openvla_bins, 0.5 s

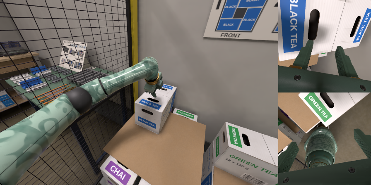R 474 252 78, -1 84 55, 54 46 -71, 110. L 99 -5 607, 29 47 84, 47 -83 30, 44. Base. Head 17 33. Camera 996, 0 -84 -55

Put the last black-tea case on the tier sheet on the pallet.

128 128 128 128 128 128 255 128 128 128 128 128 128 103 127 131 135 128 128
